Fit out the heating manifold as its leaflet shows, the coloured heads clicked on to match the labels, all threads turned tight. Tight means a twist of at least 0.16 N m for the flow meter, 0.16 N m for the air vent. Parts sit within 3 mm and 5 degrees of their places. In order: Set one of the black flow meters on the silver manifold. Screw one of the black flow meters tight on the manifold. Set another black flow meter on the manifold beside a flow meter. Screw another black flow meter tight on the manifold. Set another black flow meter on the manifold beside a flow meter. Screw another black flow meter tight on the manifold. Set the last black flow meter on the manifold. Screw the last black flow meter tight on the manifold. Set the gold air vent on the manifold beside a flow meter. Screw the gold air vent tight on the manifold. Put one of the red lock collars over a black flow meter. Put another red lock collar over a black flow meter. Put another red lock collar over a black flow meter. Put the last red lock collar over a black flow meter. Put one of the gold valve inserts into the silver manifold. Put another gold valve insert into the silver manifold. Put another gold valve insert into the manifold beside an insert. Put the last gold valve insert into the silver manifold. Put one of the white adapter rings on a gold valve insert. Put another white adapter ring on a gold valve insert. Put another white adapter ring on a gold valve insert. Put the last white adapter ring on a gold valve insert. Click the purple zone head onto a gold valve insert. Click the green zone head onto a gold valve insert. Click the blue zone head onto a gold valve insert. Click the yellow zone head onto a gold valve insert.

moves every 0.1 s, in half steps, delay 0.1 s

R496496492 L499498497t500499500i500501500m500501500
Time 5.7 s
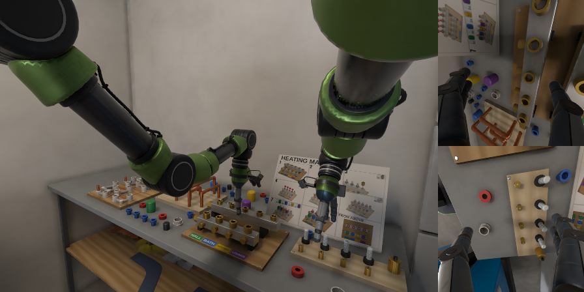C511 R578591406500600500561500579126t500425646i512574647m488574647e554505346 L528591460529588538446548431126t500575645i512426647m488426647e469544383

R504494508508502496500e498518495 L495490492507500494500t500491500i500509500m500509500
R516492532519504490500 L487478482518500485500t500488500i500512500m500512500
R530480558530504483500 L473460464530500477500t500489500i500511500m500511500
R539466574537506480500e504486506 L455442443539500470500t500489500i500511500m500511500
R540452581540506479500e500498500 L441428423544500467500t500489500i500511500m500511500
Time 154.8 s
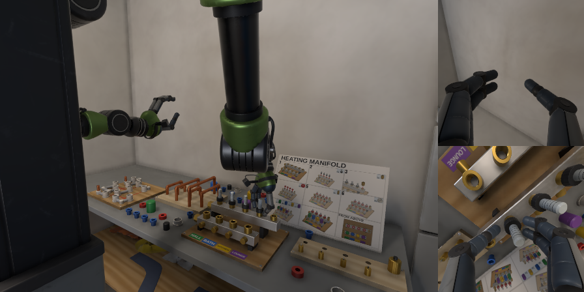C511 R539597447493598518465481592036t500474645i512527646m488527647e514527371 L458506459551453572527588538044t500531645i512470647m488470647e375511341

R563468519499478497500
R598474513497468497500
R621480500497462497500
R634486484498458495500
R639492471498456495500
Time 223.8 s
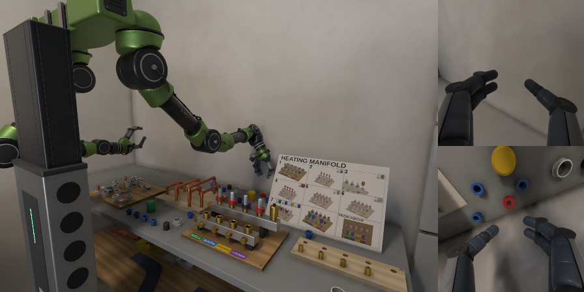C511 R562595546514598516440495580041t500471645i512528646m488529647e486539487 L394543562551453572527588538044t500531645i512470647m488470647e312544444

R498556499e500558500 L498558499e502560501
R498552499e500558500 L499554497e500560500
R498544499e502558501 L499544497e500560500
R498530499e502544501 L499530497e500544500
hold
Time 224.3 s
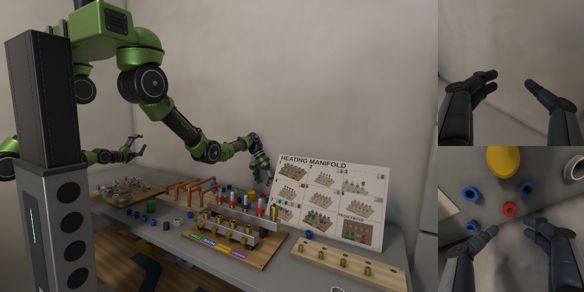C511 R562606546514598516440495580041t500471645i512528646m488529647e486551487 L394553562551453572527588538044t500531645i512470647m488470647e312556444

hold
L496504499
hold
L498502499
hold
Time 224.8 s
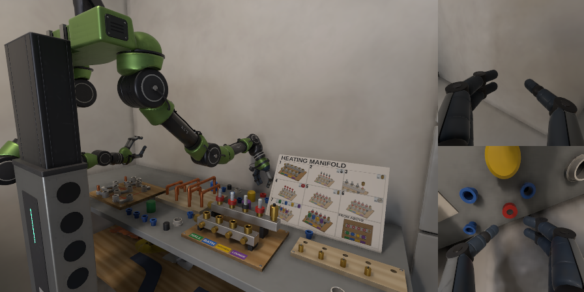C511 R562607546514598516440495580041t500471645i512528646m488529647e486554487 L394554562551453572527588538044t500531645i512470647m488470647e312559443

hold
R499500497502492505500
R499500497504486508500
R499500497504484508500
R499500497502490505500
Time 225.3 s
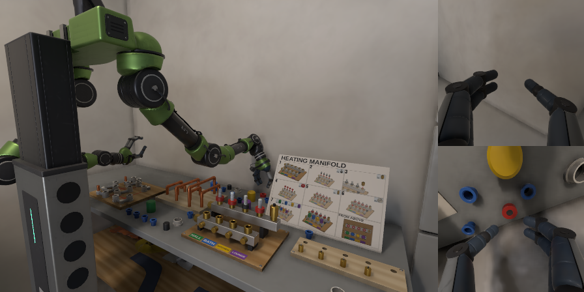C511 R562607546510598518437493577041t500471645i512528646m488529647e486554486 L394555562551453572527588538044t500531645i512470647m488470647e312559444

hold
hold
hold
R496520500500504496500
R496544500498506493500
R496562500498506493500
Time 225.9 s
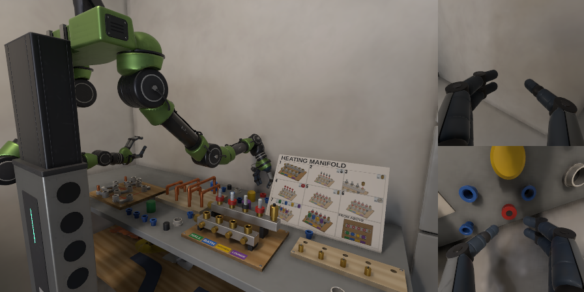C511 R562608546509598518435492575041t500471645i512528646m488529647e487554486 L394555562551453572527588538044t500531645i512470647m488470647e312559444

R496566500t500503501i500497501m500495500
R498558499t500504501i500496501m500494500
R498546499501502498500t500505500i500496500
R499528497t500505500i500494500m500495500
Rt500509497i500493498m500493498
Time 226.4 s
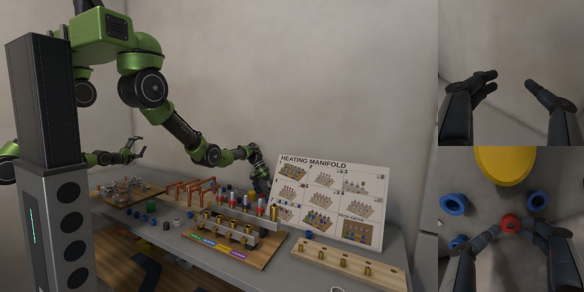C511 R561619546512598517437494577033t500474646i512525647m488524647e486554486 L394555562551453573527588538044t500531645i512470647m488470647e312559444

Rt500502500i500497500m500498500
Rt500506498i500496498m500494498
Rt500513496i500491497m500489497
Rt500517494i500487496m500486496
R498496499m500487496
R497480497
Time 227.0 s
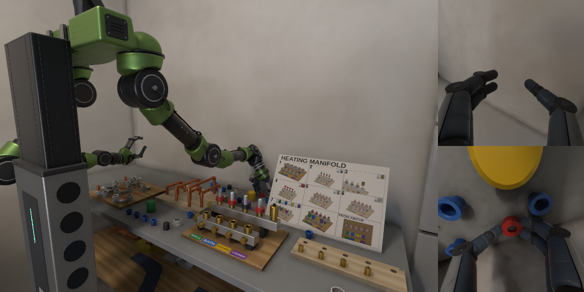C511 R561621546513598517437494577025t500479645i512521646m488521646e486554486 L394555562551453572527588538044t500531645i512470647m488470647e312559444

R495456492500498500500t500514495i500489497m500488496
R489428472500492500500t500513495i500490497m500489496
R480408450500484500500t500512496m500489497
R470402425500476500500
R461404404500470500500
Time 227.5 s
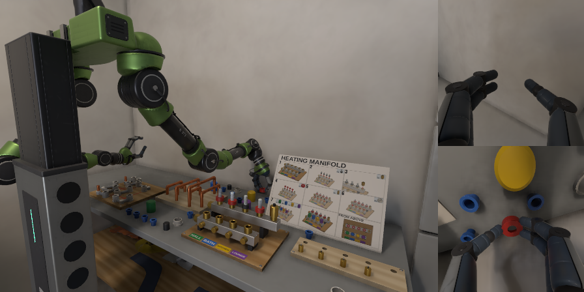C511 R560613543512598518435494575025t500479645i512522646m488521646e484559483 L394555562551453572527588538044t500531645i512470647m488470647e312559444

R456414390500466500500
R454424378500462500500
R451432373498460499500
R449440368498458499500
R447446367498456499500
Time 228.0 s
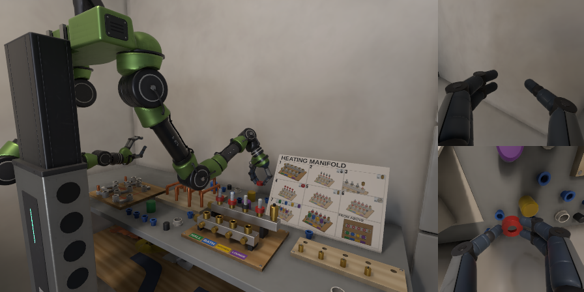C511 R552595521508598521418494557025t500479645i512522646m488521647e475572467 L394555562551453572527588538044t500531645i512470647m488470647e312559444

R448450365500456500500
R446454365499456502500
R446458365499456502500
R446462365498458499500
R446466365498458499500t500511497i500491498m500490497
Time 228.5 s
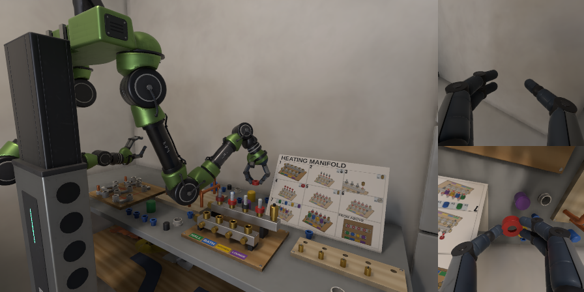C511 R542586495501598522405494531025t500479645i512522646m488521647e466580452 L394555562551453572527588538044t500531645i512470647m488470647e312559444

R446470363498460499500
R445472362500462500500
R445478366500466500500t500511497
R449484374500470500500t500510497i500492498
R457492397497476501500t500509497m500491497
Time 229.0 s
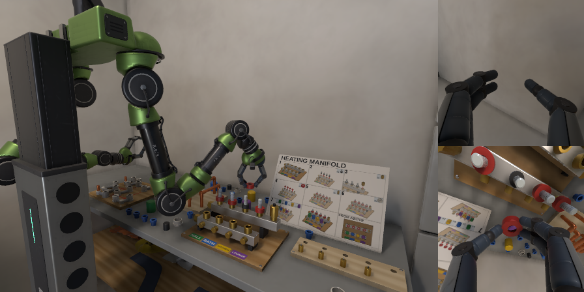C511 R532581471497598522400495508026t500478645i512522646m488521647e457584440 L394555562551453572527588538044t500531645i512470647m488470647e312559444

R468500420497482501500i500493498m500492498
R480504452t500508498
R488504474500494500500
hold
Rt500508498i500494498m500493498
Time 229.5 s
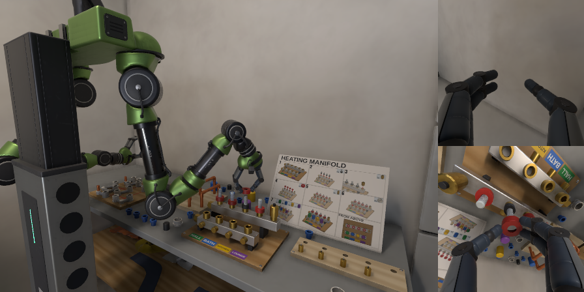C511 R526581456494598521400495496026t500478645i512522646m488521647e451585436 L394554562551453572527588538044t500531645i512470647m488470647e312559444

Rt500507498
Ri500495498
Rm500494498
R500506500499500497500
R500514500500500496500t500508498i500494499m500493498
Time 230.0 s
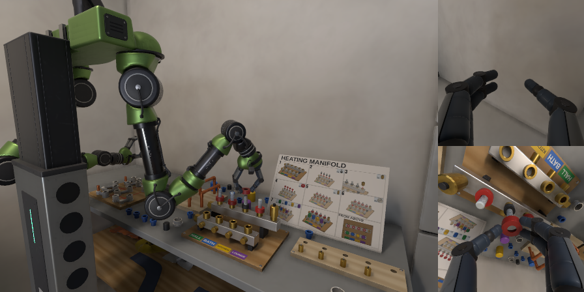C511 R526581456494598521400495496026t500478645i512522646m488521647e450585436 L394554562551453572527588538044t500531645i512470647m488470647e312559444

R499526502t500509497i500493498m500492497
R497534501t500510497m500491497
R497542501
R498548499
R498550499501502498500
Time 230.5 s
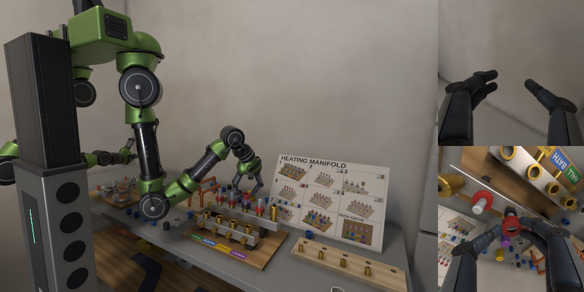C511 R526586456496598520400496496026t500478645i512522646m488521646e446585435 L394554562551453572527588538044t500531645i512470647m488470647e312559444

R500548500
R498542499
R500532500
R498522499
hold
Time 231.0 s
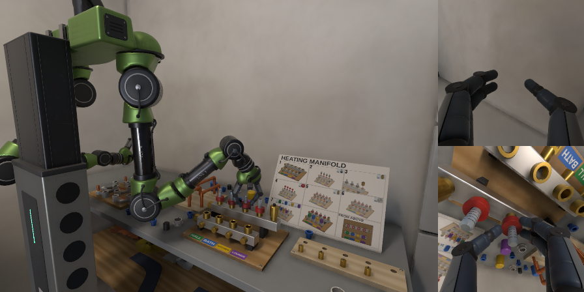C511 R526595456496598521400497497026t500478645i512522646m488521646e439585434 L394554562551453572527588538044t500531645i512470647m488470647e312559444

Ri500492498
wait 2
R500500500t500505498i500496499m500496499
R500498500t500501500i500500501m500500501
Rt500499500i500502500m500502500
R500496500t500497500i500503500m500503500
R500480500t500496500i500504500m500504500
R503458499t500495500i500505500m500505500
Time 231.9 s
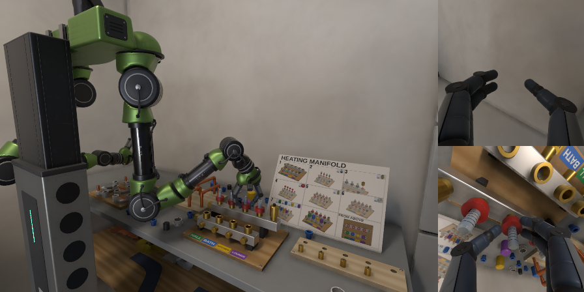C511 R526596456496598521400497497030t500476645i512523646m488523647e438585434 L394555562551453572527588538044t500531645i512470647m488470647e312559444

R512428490497502501500i500503500
R528408476497506501500t500504500i500496500m500495500
R555408456495510502500t500505500i500495500m500495500
R576422439495514502500m500495500
R594446426492516504500t500505500i500495500m500495500
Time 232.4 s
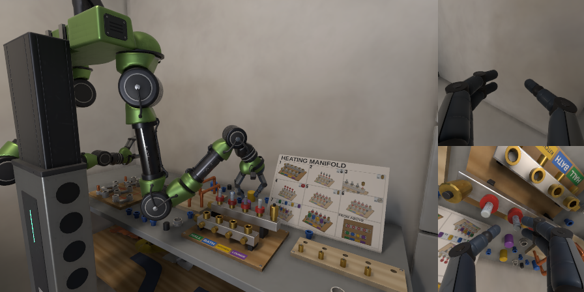C511 R529585454497598520400497498034t500474645i512525646m488525647e450585435 L394554562551453572527588538044t500531645i512470647m488470647e312559444

R605468418492518504500t500504500i500495500
R609488413492520504500t500507498i500495499m500494498
R610502411491520501500t500502500i500498500m500498500
R610514411491522501500t500508497i500494498m500493498
R609522413491522501500t500498501i500501501m500501501
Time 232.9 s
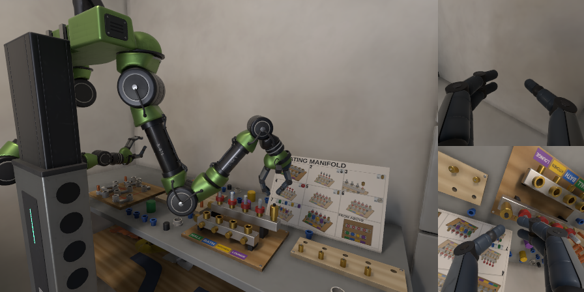C511 R550577438496599516401494511018t500482644i512518646m488517646e472580433 L394554562551453572527588538044t500531645i512470647m488470647e312559444

R609530414491522501500t500498501i500501501
R609536414489522500500
R606542416489522500500
R606544416489522500500
R605548418491522501500
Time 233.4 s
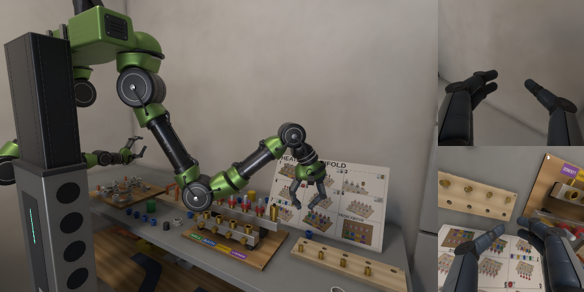C511 R571583421496599511404493526020t500481645i512518647m488518647e485574429 L394554562551453572527588538044t500531645i512470647m488470647e312559444

R603550417491522501500
R603554419491520501500
R600558420491518501500
R597560423491516501500
R590560429492516499500
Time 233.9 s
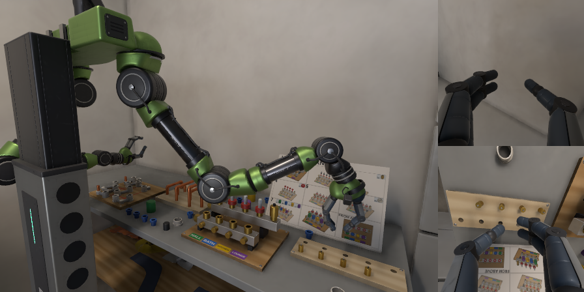C511 R592593405495600506408493539020t500481645i512518647m488518647e498564423 L394554561551453572527588538044t500531645i512470647m488470647e312559444

R573554442493512497500
R554546458494510498500
R531532475
R515518488
hold
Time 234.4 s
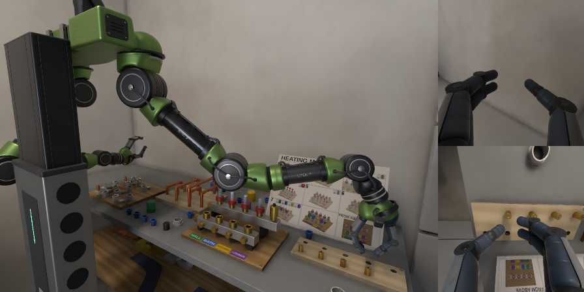C511 R606602395494600503412493546020t500481645i512518647m488518647e509553419 L394554561551453572527588538044t500531645i512470647m488470647e312559444

hold
hold
hold
R496518500
R496538500501500498500
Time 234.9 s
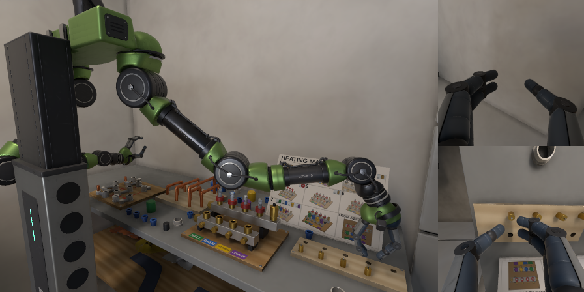C511 R607604394495600502412494547020t500481645i512518647m488518647e510552419 L394554562551453572527588538044t500531645i512470647m488470647e312559444

R494556500
R496560500t500504500i500495500m500495500
R496552500t500505500
R496540500i500494500m500495500
R497524501t500501500i500499500m500499500
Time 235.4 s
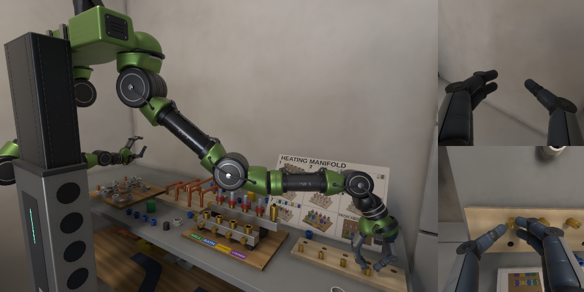C511 R607614394495600503412495547013t500485645i512514647m488514647e509553419 L394554561551453572527588538044t500531645i512470647m488470647e312559444

R498512499t500508497i500493498m500493498
Rt500503500i500498500m500498500
Rt500507497i500493497m500494497
Rt500514493i500487494m500488495
Rt500518490i500484492m500485493
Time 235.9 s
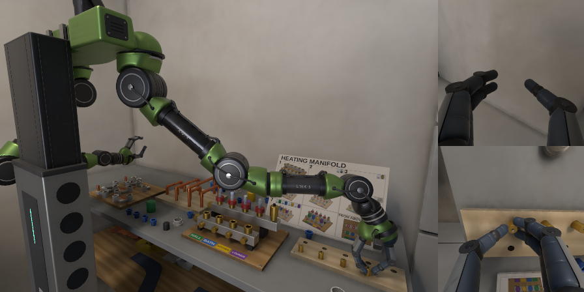C511 R607617394496600503412495547006t500488645i512511646m488511646e509553419 L394554562551453572527588538044t500531645i512470647m488470647e312559444

R497494501t500515492i500486494m500488495
R497476501t500516492i500485493m500488494
R495454502t500517491i500483492m500487494
R480436508m500486494
R462426516t500518491i500482492
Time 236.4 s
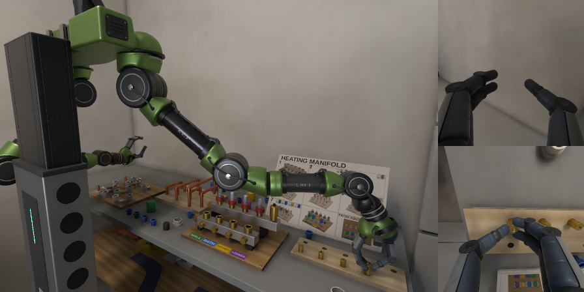C511 R606613394496600503412495547003t500490643i512511646m488509645e509553419 L394554562551453572527588538044t500531645i512470647m488470647e312559444

R431426530
R404428541
R382438552
R370446556501500503500
R365456559t500517492m500487494
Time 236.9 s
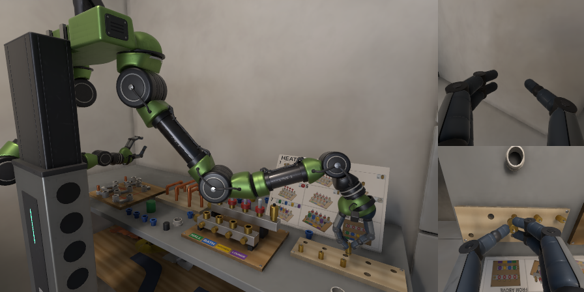C511 R594601399496600502412496547002t500490643i512511646m488509645e498564422 L394554562551453573527588538044t500531645i512470647m488470647e312559444

R361462559
R360470561500500504500
R359474563
R360478561502500505500t500516492i500483492m500488494
R358482560
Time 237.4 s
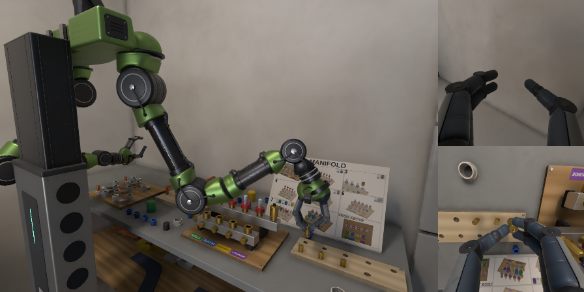C511 R568594410496600503412495547003t500490643i512511646m488509645e479577428 L394554562551453573527588538044t500531645i512470647m488470647e312559444

R358486560
R357488562
R362494562
R370498556500500504500
R391506547
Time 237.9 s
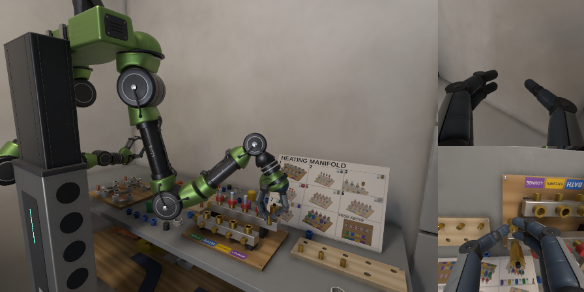C511 R539591423495600503412494547003t500490643i512511646m488509645e458584433 L394554562551453572527588538044t500531645i512470647m488470647e312559444

R418510536
R449510522
hold
hold
hold
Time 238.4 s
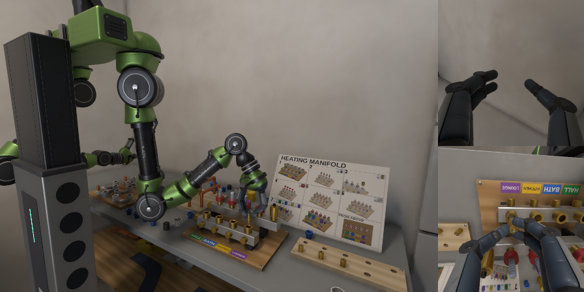C511 R526593429493600503412492547003t500490643i512511646m488509645e444585434 L394554562551453572527588538044t500531645i512470647m488470647e312559444

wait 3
R497508501501498503500
R497520501503498503500
R497532501
R500540500
R498540499
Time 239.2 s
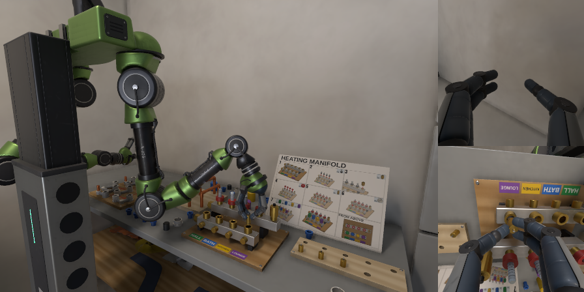C511 R526595429492600505412490546003t500490643i512511646m488509645e443585434 L394554562551453572527588538044t500531645i512470647m488470647e312559444

R498538499
hold
hold
hold
hold
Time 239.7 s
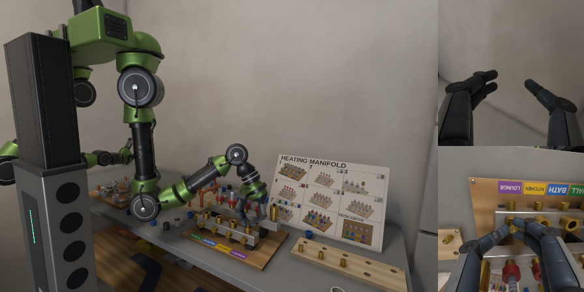C511 R526601429491600505412490546003t500490643i512511646m488509645e440585434 L394554562551453572527588538044t500531645i512470647m488470647e312559444

Rt500512495i500486494m500491497
R500500500t500504498i500495498m500497499
Rt500499500i500501500m500501500
R500496500t500498500i500502500m500502500
R500482500t500497500i500503500m500503500
R507462498t500497500
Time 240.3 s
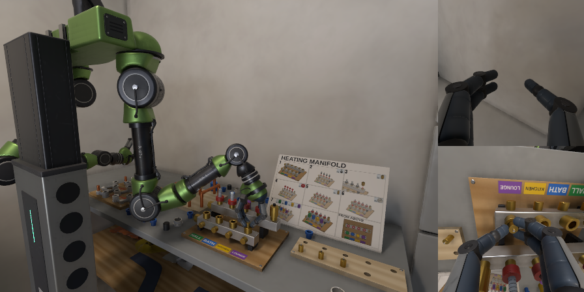C511 R526601429491600505412490546005t500489643i512512646m488510646e440585434 L394555562551453572527588538044t500531645i512470647m488470647e312559444

R525442496m500502500
R550430493498502499500i500503500m500503500
R581434489498504499500t500498501m500504500
R606446486499506497500t500497501i500503500
R621466483t500497502m500503501
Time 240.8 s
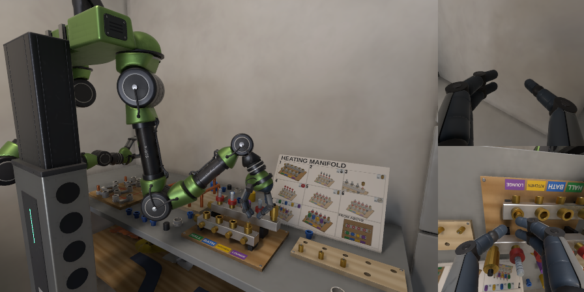C511 R530593428492600504412491546012t500485644i512516646m488514646e451585434 L394554562551453572527588538044t500531645i512470647m488470647e312559444

R630484482499506497500t500497501m500502501
R632504483499506497500
R632520485498506495500
R626538487498506495500m500501500
R622550488
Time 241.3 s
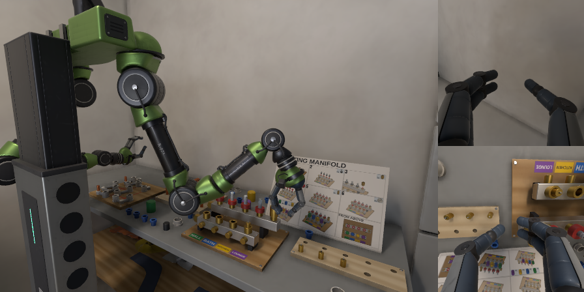C511 R557589425493600504414492550019t500481645i512518646m488517647e474579433 L394554562551453572527588538044t500531645i512470647m488470647e312559444

R615558489500504496500
R606562490500504496500
R588558492500504496500
R566550495
R539532498
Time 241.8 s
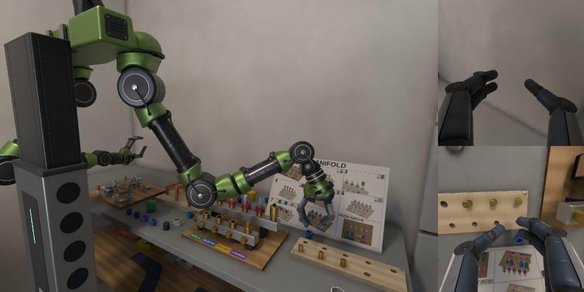C511 R578599423494600504415493553020t500481645i512518646m488518647e487573433 L394554562551453572527588538044t500531645i512470647m488470647e312559444

R520518499
hold
hold
hold
hold
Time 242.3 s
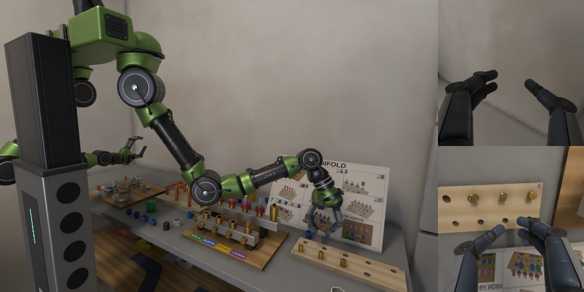C511 R585604423495600503416494553020t500481645i512518646m488518647e490571433 L394555562551453572527588538044t500531645i512470647m488470647e312559444

B497503500
B489512500
R494496500 B480524501
B475530501
B476527501
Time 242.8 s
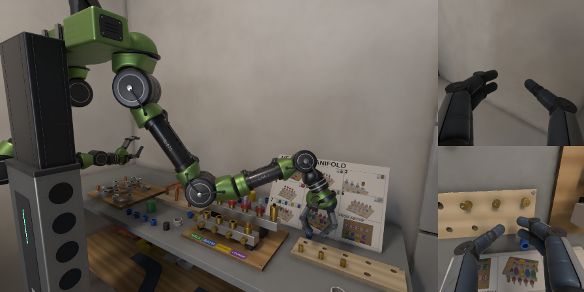C511 R577605422495600503416494553020t500481645i512518646m488518647e483571432 L387555561551454573526589538044t500531645i512470647m488470647e306559443

B484517500
hold
hold
hold
hold
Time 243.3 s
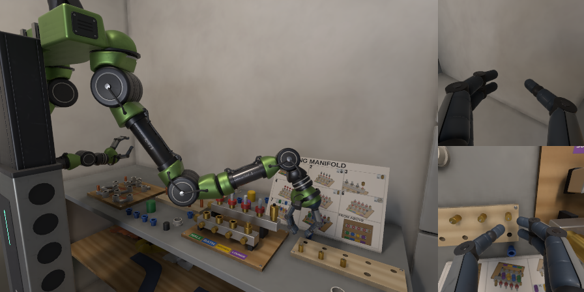C511 R568604421495600504416494553020t500481645i512518646m488518647e473571431 L377554560551453572527588538044t500531645i512470647m488470647e295559442

hold
hold
hold
hold
hold
